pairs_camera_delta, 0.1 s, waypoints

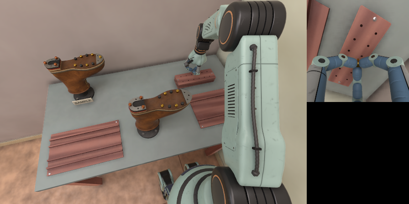R 232 -181 867, -1 50 87, -19 -85 49, 6, tips 0 -10 132, 9 6 132, -11 5 133. Base. Head -14 60. Camera 747, 0 -50 -86

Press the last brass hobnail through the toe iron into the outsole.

position x=-20 y=+18 z=-68 rotation rx=-0.6 ry=+1.0 rz=+1.8 grip=+9 thumb thumb_x=+0 thumb_y=+21 thumb_z=-19 index index_x=-25 index_y=-16 index_z=-30 middle middle_x=+29 middle_y=-14 middle_z=-31 | base forward=+0 left=+0 turn_left=+0.0 | head pan=-0.3 tilt=-0.2
